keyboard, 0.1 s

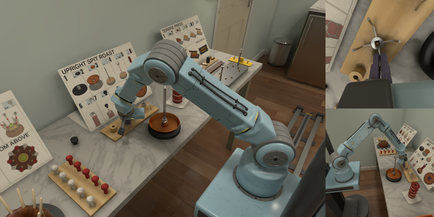R -155 689 824, -4 93 37, 99 0 11, 3. Base. Camera 722, 0 60 80, 100 -1 0

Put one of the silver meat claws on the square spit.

> r12 x3
